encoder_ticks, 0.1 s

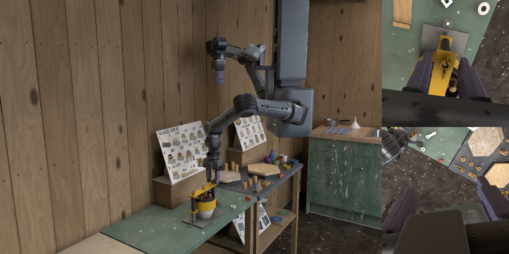R joints 157 0 -141 69 79 104 -64, 392 5 693, 0 0 -100, 0 -100 0, 94. L joints 107 33 -127 108 -59 5 -146, 455 190 176, 0 -1 -100, -79 61 0, 40. Torso joints 754. Base. Camera 632 1813 774, -4 -98 -18, -100 4 -2
3837,2043,444,2833,2950,3231,1318,94,3261,2418,600,3275,1377,2109,391,40,754,0,0,2048

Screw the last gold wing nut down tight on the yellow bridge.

3837,2043,444,2833,2950,3231,1318,94,3265,2421,608,3250,1363,2126,428,40,754,0,0,2048
